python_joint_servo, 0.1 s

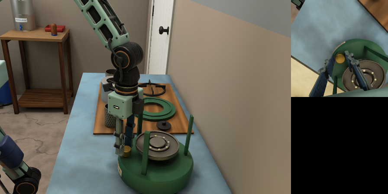R joints 6 46 -15 96 17 41 6, 534 -157 94, 0 0 -100, 57 82 0, 37. Torso joints 396. Base. Camera 497 -784 568, 13 89 -44, 99 -11 7
arm.servo_j([0.106, 0.802, -0.266, 1.668, 0.289, 0.707, 0.096])
arm.gripper.move(0.037)
torso.move(0.396)
base.move(0.000, 0.000, 0.000)

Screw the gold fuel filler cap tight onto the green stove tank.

arm.servo_j([0.205, 0.788, -0.137, 1.670, 0.148, 0.690, -0.318])
